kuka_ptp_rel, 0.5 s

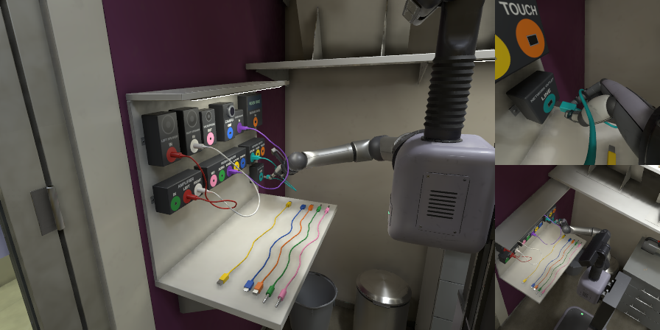R joints 52 73 116 97 20 67 -28, 576 -439 110, 77 -1 -64, -6 -100 -5, 4, tips 12 27 105, 14 50 106, 6 38 54, -8 36 48. Torso joints 803. Base. Camera 143 675 534, 42 -86 -30, -90 -43 -4

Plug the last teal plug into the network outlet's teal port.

PTP_REL {A1 0.53, A2 -2.08, A3 -0.17, A4 -3.38, A5 -0.39, A6 -1.19, A7 -0.96}
GRIP(0.0)
